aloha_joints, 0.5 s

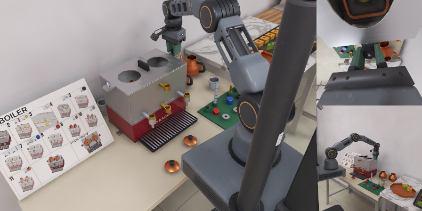R joints 11 49 62 -1 69 -113, 637 -111 1013, 0 -1 -100, 98 21 0, 28. Torso joints 544. Base. Camera -268 540 1604, 66 -40 -63, -55 -83 -5
[0.188, 0.856, 1.074, -0.009, 1.213, -1.964, 0.30, 0.544, 0.000, 0.000, 0.000]

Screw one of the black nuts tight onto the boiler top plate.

[0.190, 0.857, 1.073, -0.005, 1.218, -1.159, 0.00, 0.544, 0.000, 0.000, 0.000]
